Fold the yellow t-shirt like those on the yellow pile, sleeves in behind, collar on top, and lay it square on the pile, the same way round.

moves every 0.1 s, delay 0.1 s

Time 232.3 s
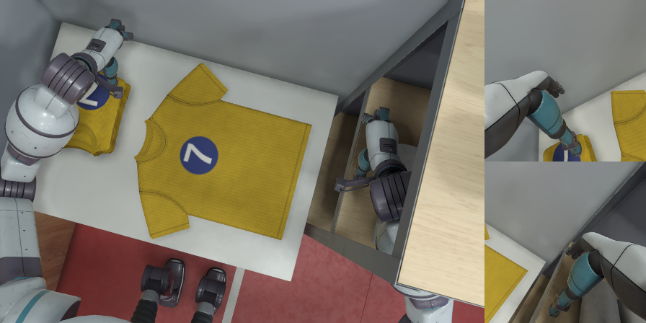C586 R573762279500600500522500598119t521486652i530630654m506630655e609769167 L420785338500600501479501402119t522514652i530370654m506370654e345801256

hold
R502495505502500500500t500503501i500497501m500496500
R504487512505500499500t500507501i500493501m500493500
R507481517508500498500t500510501i500490501m500490500
R508480517509500498500t500511500i500489500m500489500
R509481515509500498500t500510500i500490500m500489500
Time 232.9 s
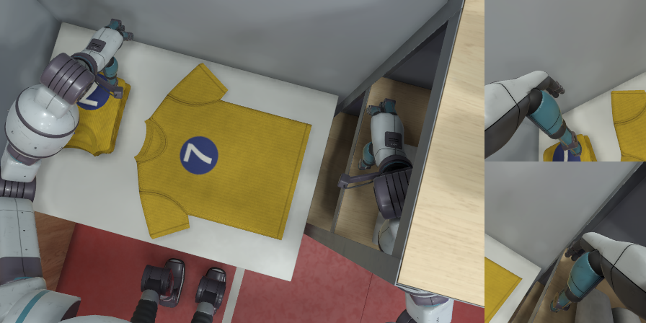C586 R575756285502600508522491597106t522495653i530620655m506622654e609769169 L420785338500600501479501402119t522514652i530370654m506370654e345801256

R511482513508500498500t500510500i500490500m500489500
R512483511508500498500t500511500i500490500m500489500
R512484509509499498500t500511500i500490500m500489500
R511485506509499498500t500512500i500489500m500489500
R511485503508500498500t500511500i500489500m500489500
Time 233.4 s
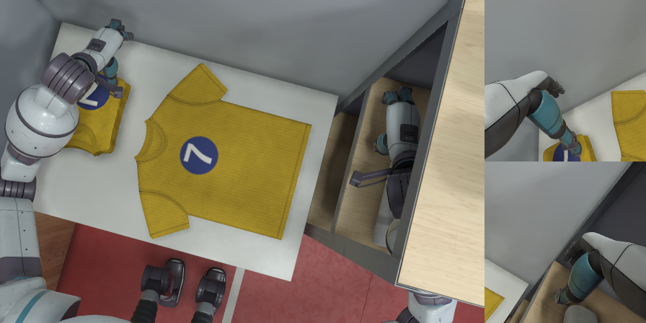C586 R581746292505597523520476595073t521511653i530604655m506605655e609769170 L420785338500600501479501402119t522514652i530370654m506370654e345801256

R513485500508501498500t500503500i500498500m500499500
R515485498509500498500t501514499i500491499m500495499
R517485497509500498500t500499500i500498500m500498500
R521485495509500498500t500502500m500496500
R524485494510500498500
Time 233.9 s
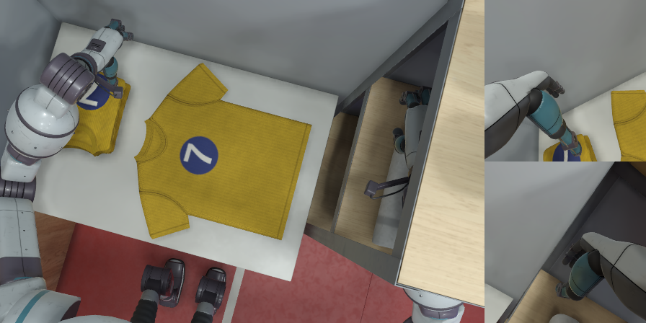C586 R589738292508592538520461590052t522522653i530594655m506596654e610770164 L420785338500600501479501402119t522514652i530370654m506370654e345801255

R525486494510500498500
R526488494509500498500
R525490494508501498500
R522492495506501499500
R519495496505500499500
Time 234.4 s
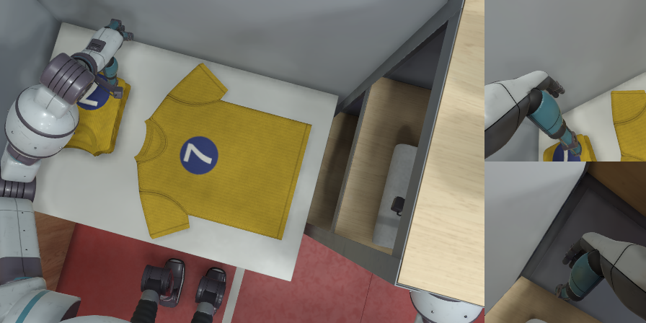C586 R602731289511584553518446582054t522521653i530595655m506595654e608774155 L420785338500600501479501402119t522514652i530370654m506370654e345801255

R516497495504500499500
R512499492503500499500
R509500487502500499500
R508501482502500499500
R506501477
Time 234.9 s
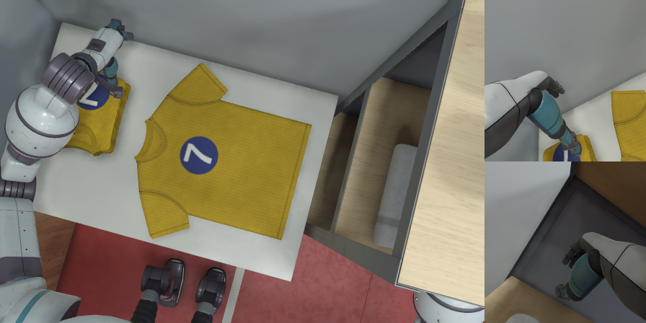C586 R610729285512581558517441579054t522521653i530595655m506595654e606780151 L420785338500600501479501402119t522514652i530370654m506370654e345801255

R503501473501501500500e490519489
R501502470501501500500
R500502467
R499502465500500500500
R496503463
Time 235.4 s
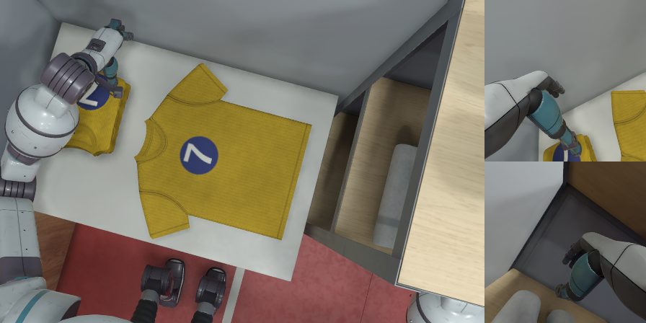C586 R611730269513579560517439577054t522521653i530595655m506595654e600790144 L420785338500600501479501402119t522514652i530370654m506370654e345801256

R496503472
R498501487
hold
hold
R500500501500500500500
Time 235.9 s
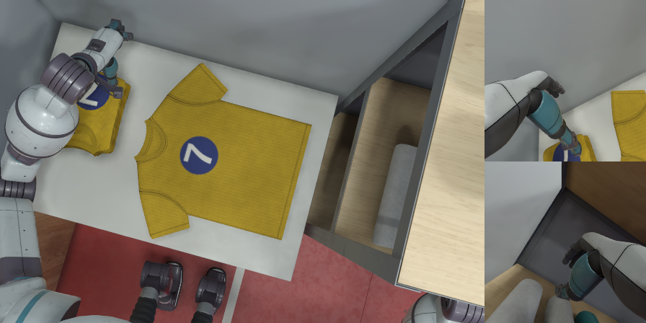C586 R610731260513579560517439577054t522521653i530595655m506595654e596796139 L420785338500600501479501402119t522514652i530370654m506370654e345801256

R500500500
B499500500
B493500500
B482500500
B469500500
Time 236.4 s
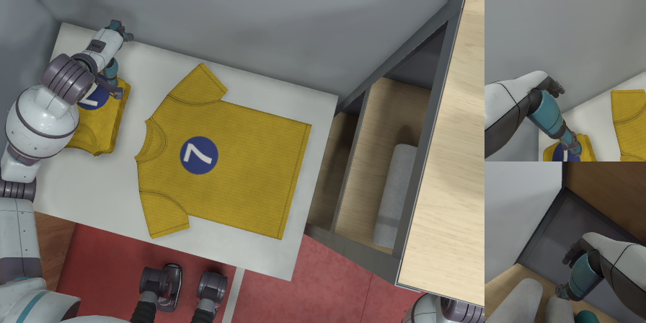C586 R610732259513579560517439577054t522521653i530595655m506595654e595796139 L420786337500600500479500402119t522514652i530370654m506370654e345801255

B457500500
B447500500
B440500500
B436500500
B435500501
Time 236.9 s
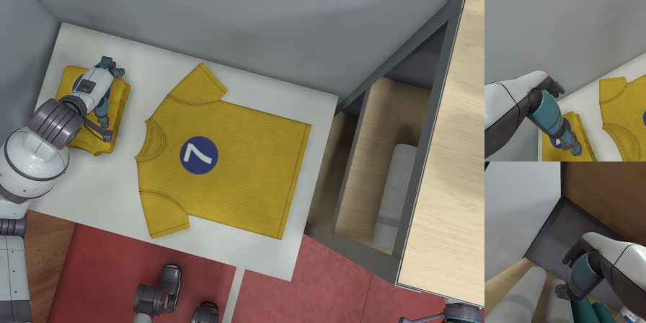C586 R604731233513579560517439577054t522521653i530595655m506595654e590796116 L414786311500600500479501402119t522514652i530370654m506370654e340801232

B436500501
B439500500
B445500500
B453500500
B463500500
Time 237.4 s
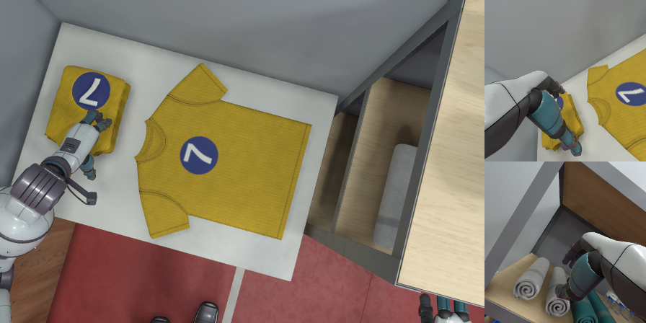C586 R597731200513579560517438577054t522521653i530595655m506595654e583796083 L406785278500600501479501402119t522514652i530370654m506370654e333801199

B475500500
B488500500
hold
hold
hold
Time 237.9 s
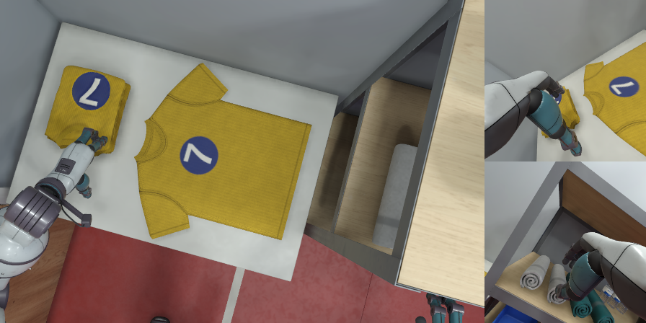C586 R595731192513579560517438577054t522521653i530595655m506595654e581796072 L405785270500600501479501402119t522514652i530370654m506370654e330801187

hold
hold
hold
hold
hold
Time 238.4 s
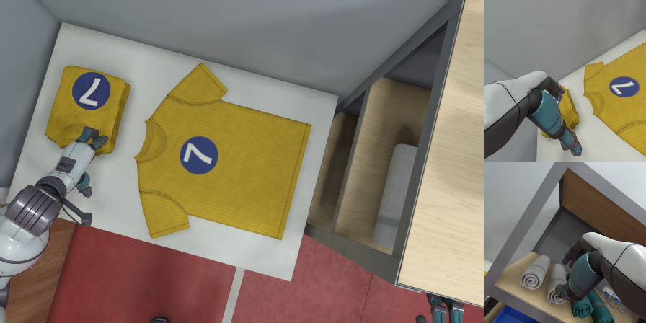C586 R595731192513579560517438577054t522521653i530595655m506595654e581796072 L405785270500600501479501402119t522514652i530370654m506370654e330801188

hold
R498501499499500500500
R488507499495500501500 L503504499t500497501i500503501m500504500
R478514499490500502500 L505509500t500493501i500507501m500507500
R472518500488500503500 L506512500t500490501i500510501m500510500
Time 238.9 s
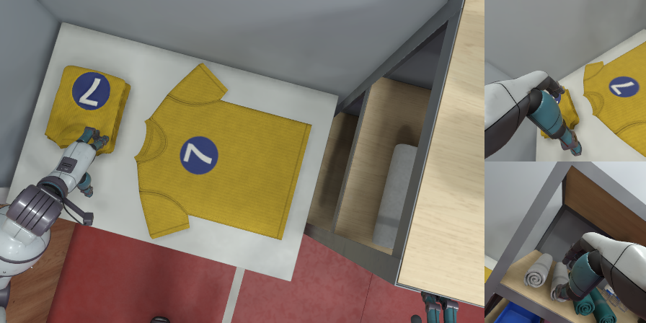C586 R592733192512582556518443580054t522521653i530595655m506595654e581795071 L406787270500600501479501402119t522512652i530372654m506372654e330801187

R471518501488500503500 L506511500t500489500i500511500m500511500
R472519502488500503500 L506511499500501500500t500490500i500510500m500511500
R473519503488499502500 L506511499t500490500i500510500m500511500
R473520504489499502500 L506511500t500489500i500510500m500511500
R473521504490500503500 L506511500t500489500i500511500m500511500
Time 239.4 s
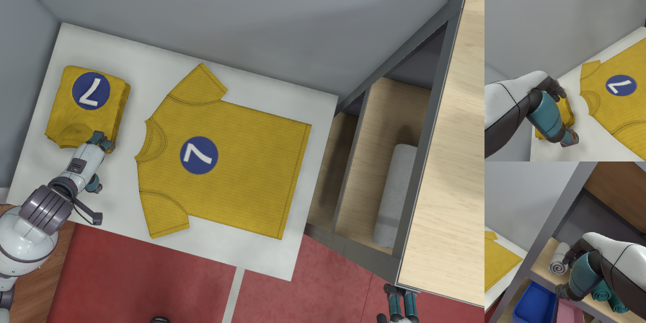C586 R576744192509593537520462590054t522521653i530595655m506595654e587785069 L409793270500600500478500402087t522496653i530389655m506389654e332804186

R473521505491500503500 L506511500t500488500i500511500m500511500
R472521506492500502500 L507511499t500489500i500511500m500511500
R473521507492500502500 L507511499t500497500i500502500m500501500
R473522507493499502500 L506511499500501500500t500487499i500508499m500505499
R473523507494499502500 L506511500t500501500i500502500m500502500
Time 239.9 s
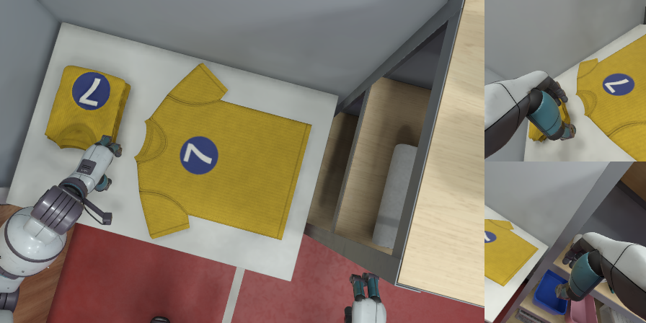C586 R562756194505598521521478595054t522521653i530595655m506595654e592775071 L412798270500600500478500402060t522482653i530402655m506401655e333807184

R472523507495500502500e506488510 L506512500t500498500
R472523508495500501500e505490514 L506511500t500493499i500505499m500503500
R470524510495500501500 L506511499t499500500i500499500m500501500
R468525512496500502500 L506511500t500501500i500499500
R467527514496500502500 L506512499
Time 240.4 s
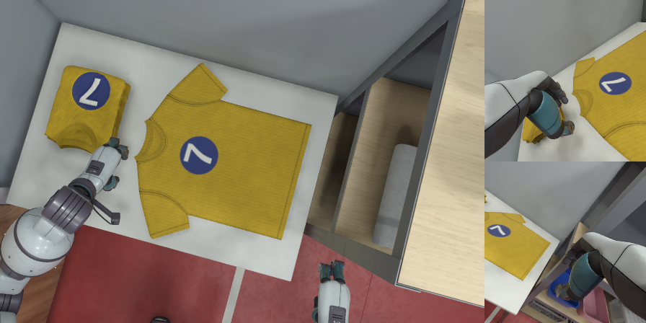C586 R546769198503599511522488597054t522521653i530595655m506595654e596767078 L415804269500600500477500403049t521476653i530407654m506405654e335809182

R468527517497500501500 L506511500
R469527518497500501500 L506511500500501500500
R472527517497500501500 L506511500
R476526517498500501500 L506511499
R481527516498500500500 L507511499
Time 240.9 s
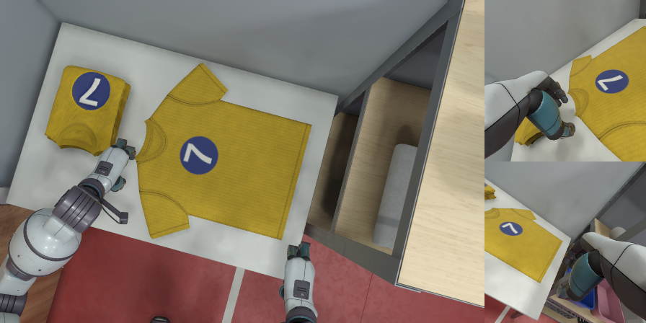C586 R530784207501600505522494597054t522521653i530595655m506595654e591779096 L418810269500600500476500403053t522479653i530405655m506405654e336811181

R486527515498501500500 L507511499
R492526515 L506510500
R496526515 L505511500
R498526515500500501500 L506511499500501500500
R498526515499500501500 L507511499
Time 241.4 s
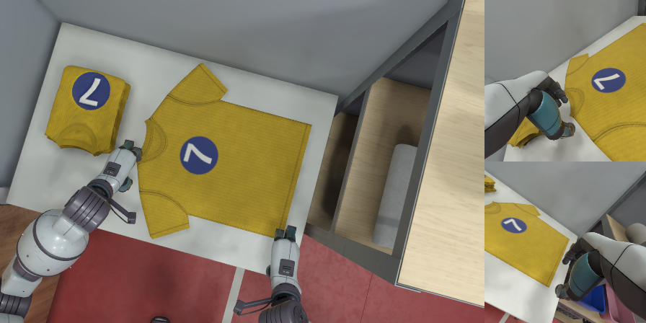C586 R524798215501600503523497597054t522521653i530595655m506595654e584789104 L422816269500600500476500403053t522479653i530405655m506405654e338814179

R500526518 L506511499
R500526519500501500500 L506511499
R500526520500501500500 L506511500
R501525521 L506511500
R502525522500500500500 L506511500
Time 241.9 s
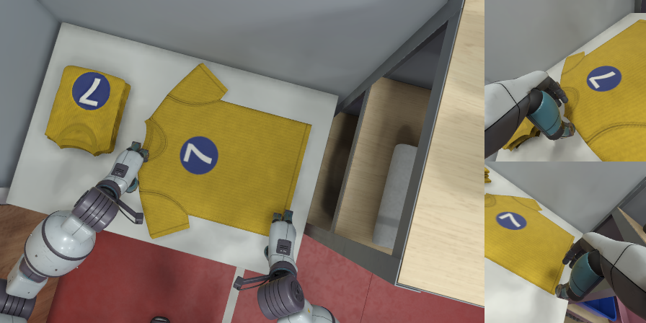C586 R524812225500600501524499597054t522521653i530595655m506595654e578797107 L425822269500600500475500403053t522479653i530405655m506405654e340816177

R502525523500501500500 L507511499
R503526524500501500500 L506511499500501500500
R504525525 L506511499
R504525525 L506511500
R504524524 L506511500
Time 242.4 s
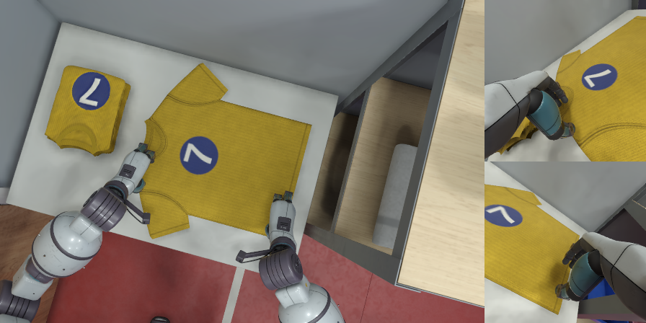C586 R526825238500600500525500597054t522521653i530595655m506595654e572802113 L429828268500600500475500403053t522479653i530405655m506405654e342818176

R504515515
hold
R500499500 L500499499
hold
hold
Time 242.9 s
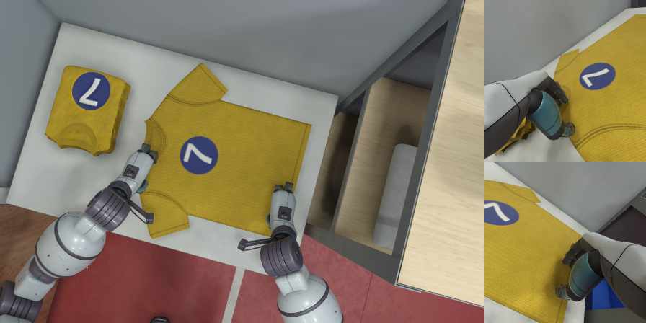C586 R527831243500600500525500597054t522521653i530595655m506595654e569805116 L430830268500600500475500403053t522479653i530405655m506405654e343819175

Re491510500
Re480522500
Re473527500
Re471527500
Re469526501
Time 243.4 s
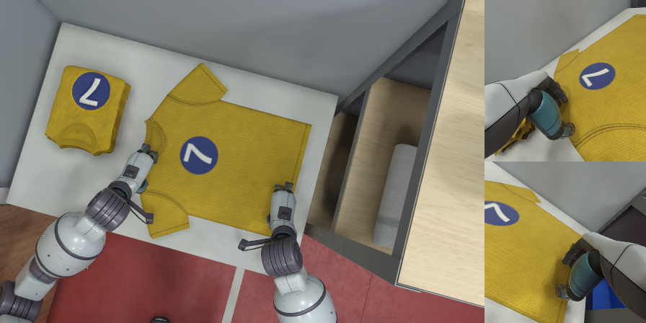C586 R527831243500600500525500597054t522521653i530595655m506595654e562812116 L430830268500600500475500403053t522479653i530405655m506405654e343819175

Re467525502
Re466523503
Re465522504
Re464521505
Re463520506
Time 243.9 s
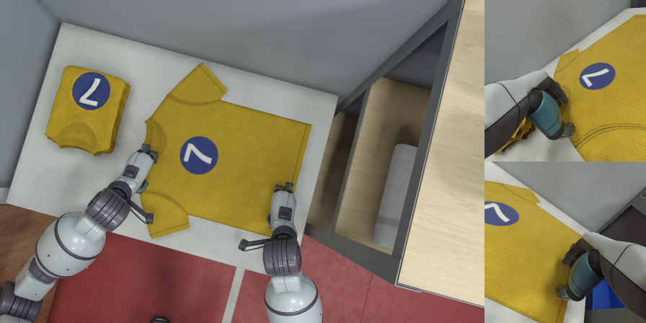C586 R527831243499600501525500597054t522521653i530595655m506595654e545825116 L430831268500600500475500403053t522479653i530405655m506405654e343819175

Re462518507
Re461516508
Re460514509
Re468510508
hold
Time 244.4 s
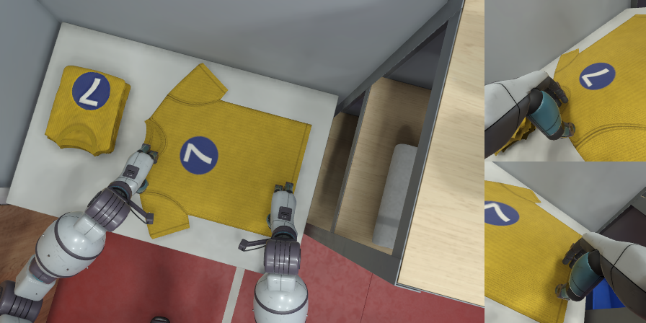C586 R527831243499600500525500597054t522521653i530595655m506595654e524835119 L430831268500600500475500403053t522479653i530405655m506405654e343819175

hold
hold
hold
hold
L500501501
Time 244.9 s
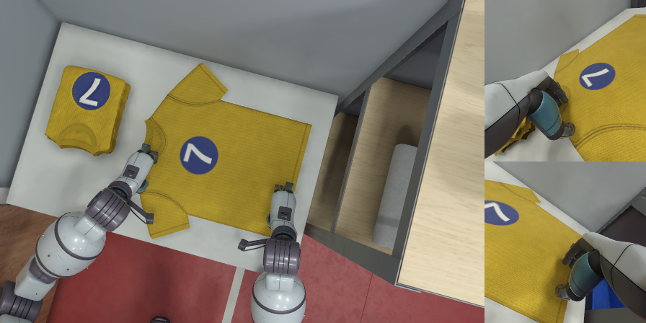C586 R527831243500600500525500597054t522521653i530595655m506595654e520836120 L430831268500600500475500403053t522479653i530405655m506405654e343819175

R500502500 L499502501
R500504500 L498504501
R500505500 L498505501
R500505500 L498505501
R500505500 L498505501
